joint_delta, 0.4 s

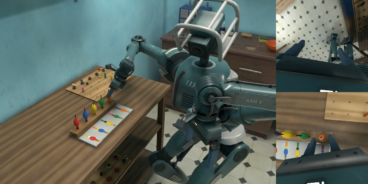R joints 102 74 -100 138 -116 93 97, 388 -321 93, 41 -28 -87, -55 -83 0, 42. L joints 25 127 1 117 133 -98 22, 270 379 281, 0 0 -100, 0 -100 0, 110. Torso joints 243. Base. Camera 611 828 822, -27 -80 -53, -94 33 -2

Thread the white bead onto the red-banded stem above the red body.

R592497531522606566508487 L500500499501500500500500 B500500500
